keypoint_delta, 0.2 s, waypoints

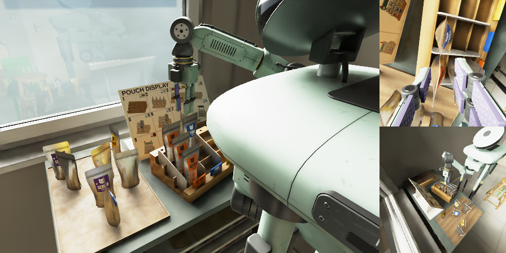R -22 319 730, -1 100 0, 82 0 -58, 31. Base. Camera 585, 0 48 88, 100 0 0

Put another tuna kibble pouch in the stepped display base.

R465497459495500491506500510 B500500500
